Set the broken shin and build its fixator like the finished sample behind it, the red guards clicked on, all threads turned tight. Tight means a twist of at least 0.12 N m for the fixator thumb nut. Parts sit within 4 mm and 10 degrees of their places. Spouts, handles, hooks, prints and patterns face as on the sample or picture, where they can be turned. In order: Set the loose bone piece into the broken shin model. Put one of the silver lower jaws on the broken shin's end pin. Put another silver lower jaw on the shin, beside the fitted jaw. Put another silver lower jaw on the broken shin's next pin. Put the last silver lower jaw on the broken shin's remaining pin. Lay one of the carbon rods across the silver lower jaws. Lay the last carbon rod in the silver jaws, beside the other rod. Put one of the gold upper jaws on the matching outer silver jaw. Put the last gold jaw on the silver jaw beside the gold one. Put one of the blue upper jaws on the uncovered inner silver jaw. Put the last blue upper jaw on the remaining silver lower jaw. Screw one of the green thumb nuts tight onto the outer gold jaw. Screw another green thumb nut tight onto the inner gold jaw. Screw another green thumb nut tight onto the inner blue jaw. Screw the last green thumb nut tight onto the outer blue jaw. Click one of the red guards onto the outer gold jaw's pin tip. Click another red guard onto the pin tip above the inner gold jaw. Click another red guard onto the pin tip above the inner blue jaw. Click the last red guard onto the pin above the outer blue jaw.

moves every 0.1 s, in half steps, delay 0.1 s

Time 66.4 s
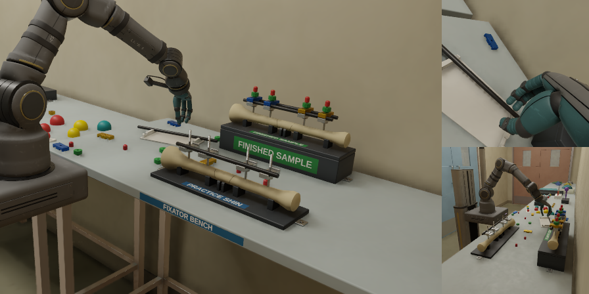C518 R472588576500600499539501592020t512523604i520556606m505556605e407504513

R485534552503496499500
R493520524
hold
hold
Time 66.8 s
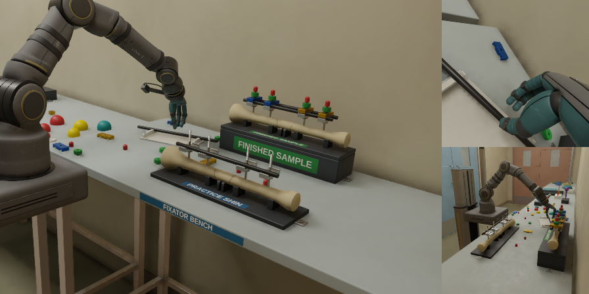C518 R468595587500600500536500593020t512523604i520556606m505556605e408509519

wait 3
R501498498
hold
R501498498
hold
hold
R501508498
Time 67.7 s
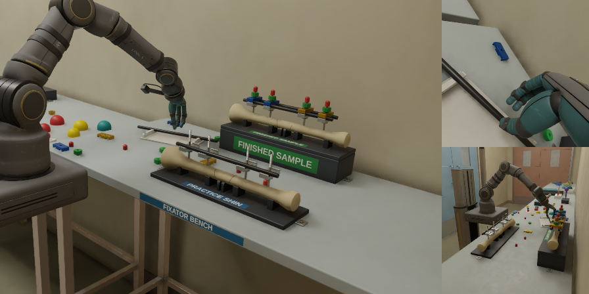C518 R468595587500600500536500593020t512523604i520556606m505556605e408509519

R501516498
R501524498
R500524500t501502501i500496500m500497500
R501524498t501505501i500494500m500495500
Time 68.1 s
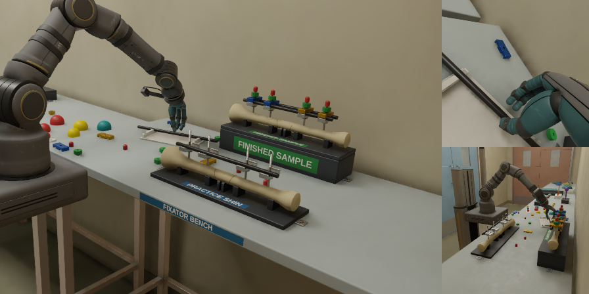C518 R468598587500600500536500593020t512523604i520556606m505556605e409510519

R500520500t500505500i500494500m500495500
R500514500t500507500i500493500m500495500
Rt500506500i500493500m500495500
Rt500506500i500498500m500495500
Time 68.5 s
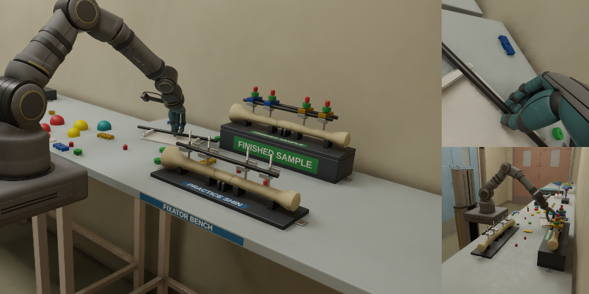C518 R468601587500600500536500593008t513529605i520549606m505550606e411511520

R501500498t500503499i500496499m500499500
Rt501507497i499494497m500498498
Rt501511496i499492497m500496497
Rt501513496i498491497m500494497
R501498498t501513496
R501484498
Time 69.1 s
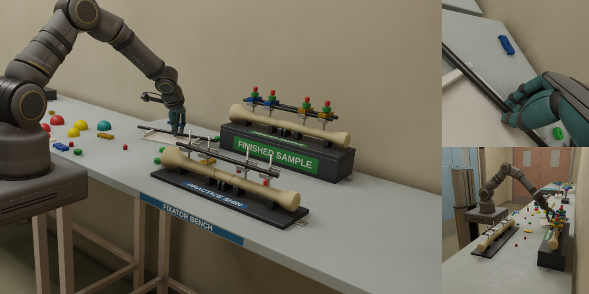C518 R468601587500600500536500593005t513530605i521548606m505549605e411511520

R501466498t501512496
R500432500
R502406497
R508394479500502500500
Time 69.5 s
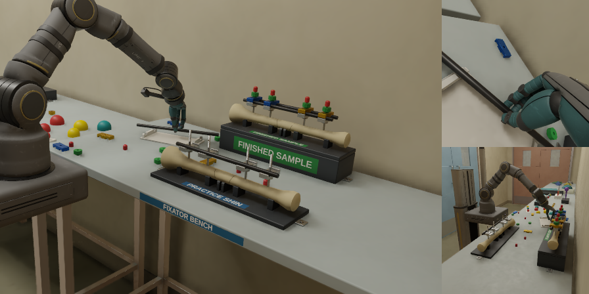C518 R468596587500600500536500593005t512530605i521547606m506549605e409509519

R517400456500504500500e472468465
R529418429499506502500
R537434408499508502500
R543452395499508502500
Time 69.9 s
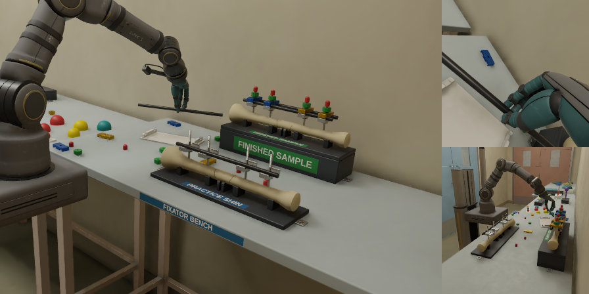C518 R471578580500600500538500592005t512530605i521547606m506549605e404503512

R544462389500510500500
R543472386500510500500
R544476384500510500500
R546482385500508500500
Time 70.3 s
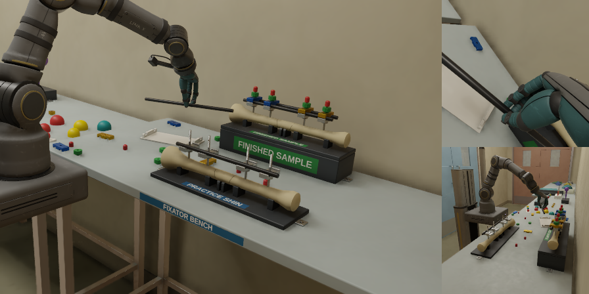C518 R479570561500600501544500590005t512530605i521547606m506549605e404499503

R547486384498510499500
R547488384497510501500
R545490382499510502500
R546492385500510500500t503513496
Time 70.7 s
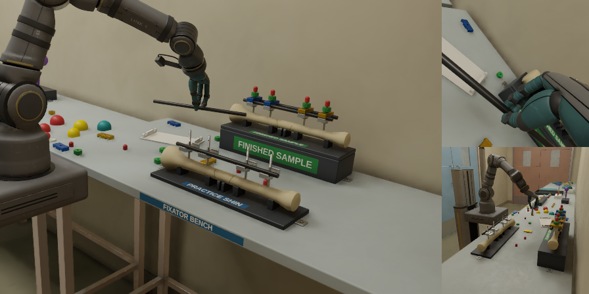C518 R487567540500600500549500587005t512530605i520547606m506549605e405497496

R546494385500510500500
R546496385498510499500
R545500382500510500500e538514499
R545502382500510500500
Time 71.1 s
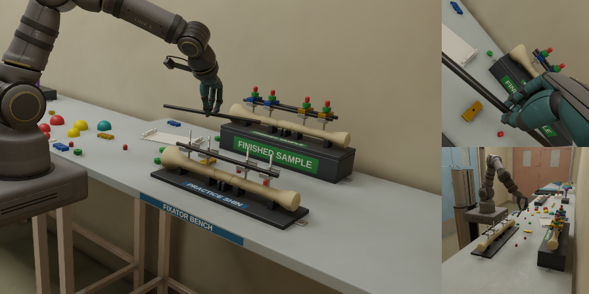C518 R496566518500600500554500584005t513530605i521547606m506549605e409498494

R546504385500508500500
R544506389498508499500
R541508394500508500500
R531510418500508500500
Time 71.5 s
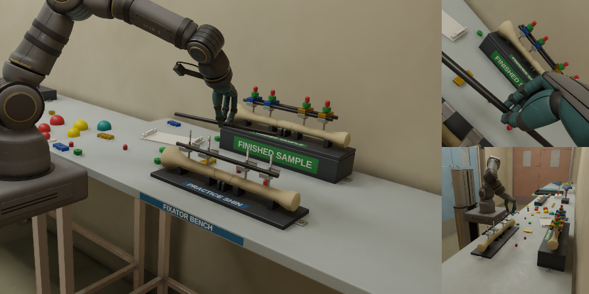C518 R504567497500600500559500581005t513530605i521547606m506549605e418502493

R522510443
R512508472
R506504490498502499500
hold
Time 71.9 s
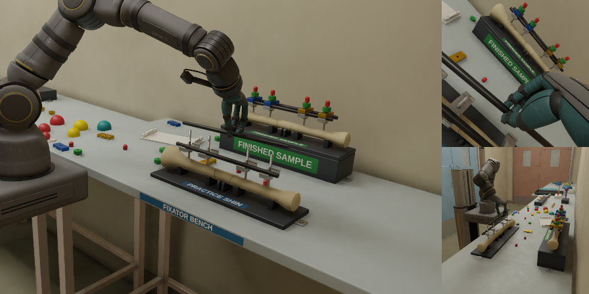C518 R509569485500600500561500579005t513530605i521547606m506549605e425505491

R499498502
hold
hold
hold
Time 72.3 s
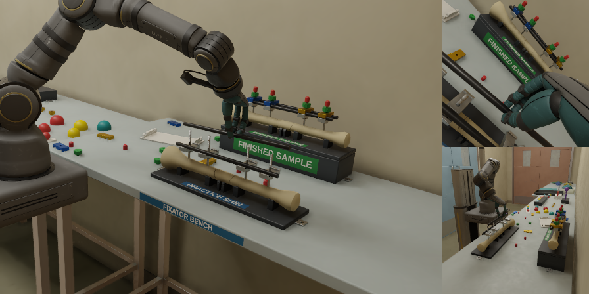C518 R509569485500600500562500578005t513530605i521547606m506549605e424505491

hold
hold
R501500503
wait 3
R501500503502506504500
R501504503504510505500
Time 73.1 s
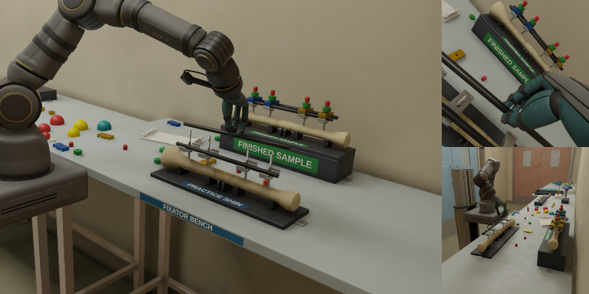C518 R509569485500600500562500578005t513530605i521547606m506549605e424505491

R501520503
R500536500
R500550500
R500554500
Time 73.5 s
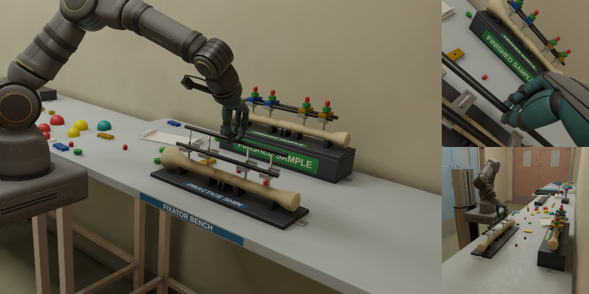C518 R509573485498600502565500576005t513530605i521547606m506549605e425506491

R500546500500502500500
R500532500
R499516502
hold
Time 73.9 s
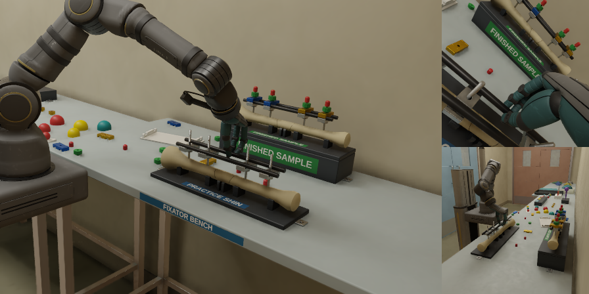C518 R509581485498600502566500575005t513530605i521547606m506549605e427507491

hold
hold
R502500501t502507498i499496499m500498499
R502502501t500501500i500499500m500499500
Rt500499500i500501500m500501500
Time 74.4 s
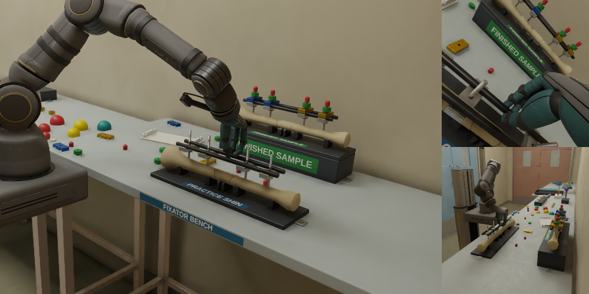C518 R509582485498600502566500575006t513530605i521548606m506549605e427508491

Rt500498500i500502500m500502500
R500500500t500498500i500502500m500503500
R500496500t500498500i500503500m500503500
R500482500t500496499i499507499m500505500
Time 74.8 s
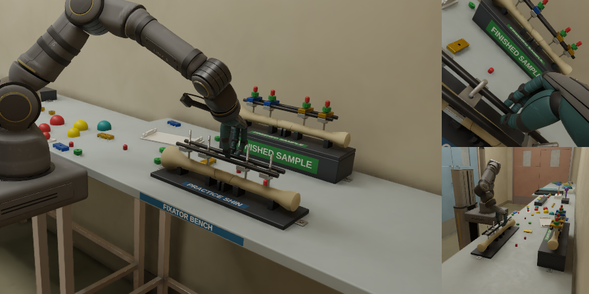C518 R509582485498600502566500575011t513527605i521550607m506551606e428508491

R501464503t500500499i499502499m500499500
R498438511498498499500t500496499i500505499m500504499e480486506
R493420526t500491500i500509500m500509500
R485430556498496496500t500485500i500514500m500515500
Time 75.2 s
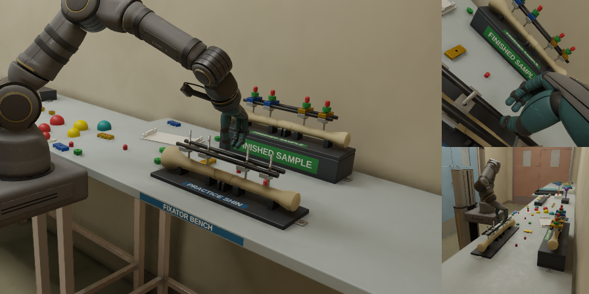C518 R509574486499600501566500575018t512524604i520555605m506555605e426506492

R476456586496496495500t500483500i500517500m500517500
R471494606494494494500t500484500i500515500m500515500
R467522613494494491500
R468546611494494491500
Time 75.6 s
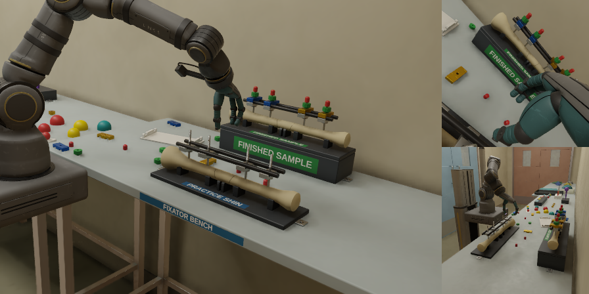C518 R504568502502600499564500577056t512505605i520574606m506574605e416501494

R470558608494494491500
R472570600494494494500
R475580592494494494500
R476590579496494495500
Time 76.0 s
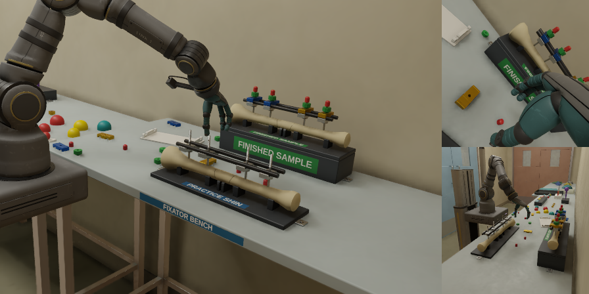C518 R499579521507600495561500580062t512502605i520576606m506577605e411500497

R481592563496496495500e518522536
R487578541
R494558522
R498532508
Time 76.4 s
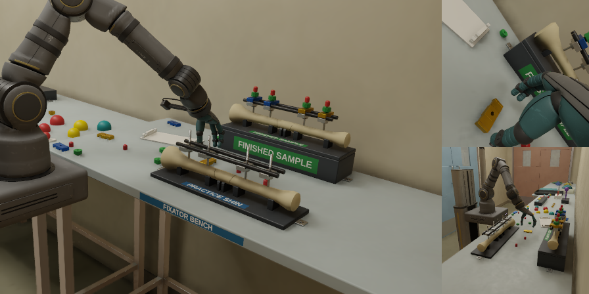C518 R495594531510599492559500581062t512502605i520577606m506577605e413503503

R502512501
hold
hold
hold
R503506499
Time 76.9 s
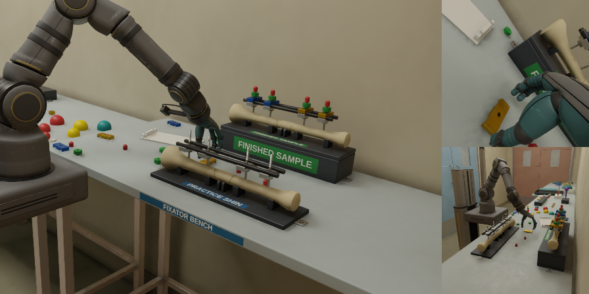C518 R495597532510599493559500581062t512502605i520577606m506577605e415504505

R503514499
R503522499
R501526498t500503500i500499500m500497500
R500524500t500505500i500497500m500495500
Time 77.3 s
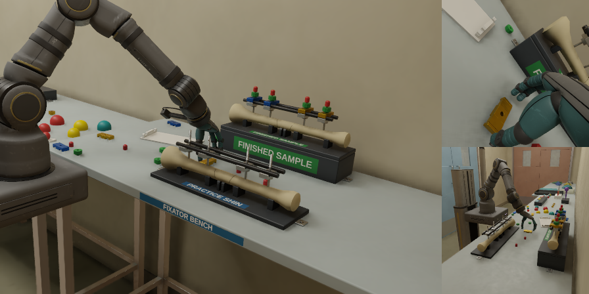C518 R496600532510599493559500581062t512502605i520576606m506577605e416505505

R500520500
R500512500t500505500i500497500m500495500
Rt500504500i500497500m500495500
Rt500504500i500496500m500495500
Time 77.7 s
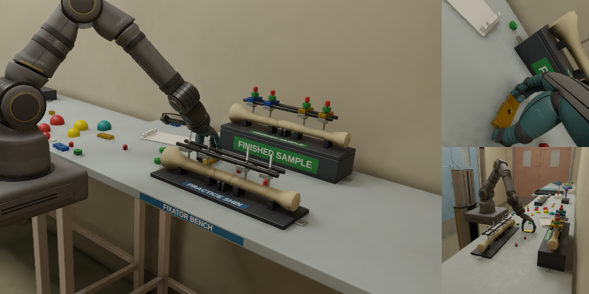C518 R496603532510599493559500581052t513507605i520573606m506571605e418506506

Rt500499500m499500500
Ri500496500
Ri500496500
Ri500496500
Ri500499500
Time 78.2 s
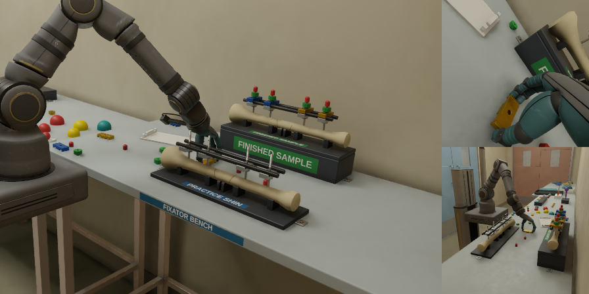C518 R496603532510599493559500581051t513506605i520570606m505570606e418506505

Rt500505500m500498500
R501502498t501509500i500497500m500496499
Rt501512500i499495500m500494499
Ri499495499
Rt500511499i499493499m500494499
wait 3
R500492500
R500480500
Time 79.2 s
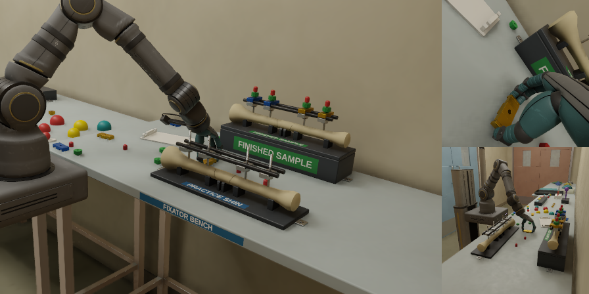C518 R496603531510599493559500581048t513509605i520569605m505569605e418506505

R504454493
R511428481
R521410461
R531410441
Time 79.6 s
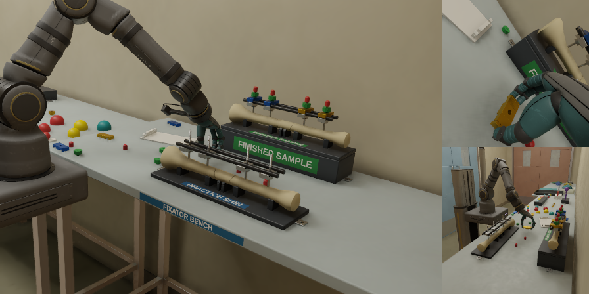C518 R497594529510599493559500581048t512508605i520569605m505569605e415504504

R537418424
R543428414500502500500
R544436408
R547444402500502500500
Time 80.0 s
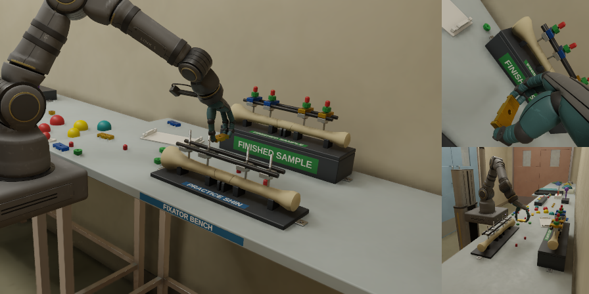C518 R504579516510599493559500581048t512508605i520569605m505569605e414501499

R548452401
R551456400500502500500e545522487
R552462398
R552466398500502500500
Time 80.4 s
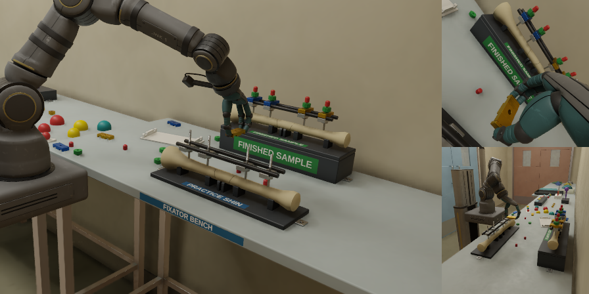C518 R513570498510599493560500580048t512508605i520569605m505569605e420504495

R551472396
R551476396500502500500
R551486396
R550498397498502499500
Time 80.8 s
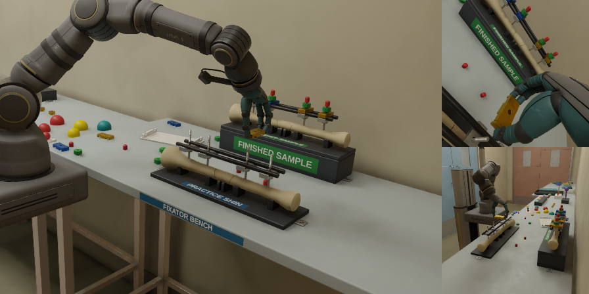C518 R522565479509599493561500579048t512508605i520569605m505569605e431510490

R542512415
R527522444
R514520473501502498500
R505512491
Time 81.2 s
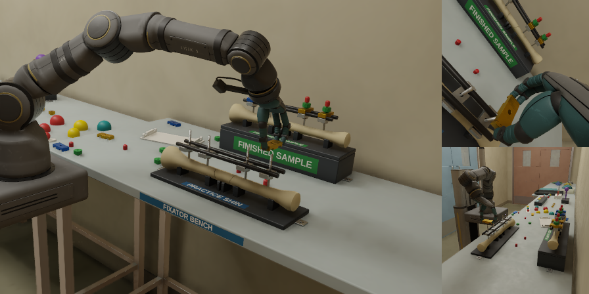C518 R529568465509599492561500579048t512508605i520569605m505569605e440520480

hold
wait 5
R501498503
hold
hold
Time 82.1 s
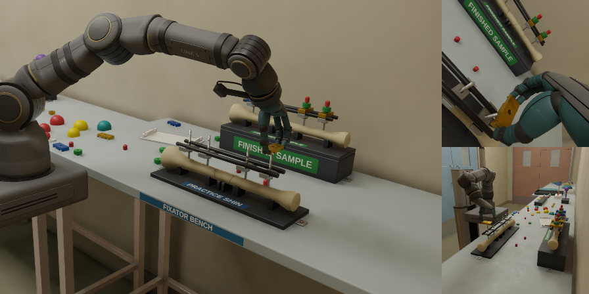C518 R530568464510599493562500579048t512508605i520569605m505569605e441521479

R499498502
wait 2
R499506502
R499512502
R499520502
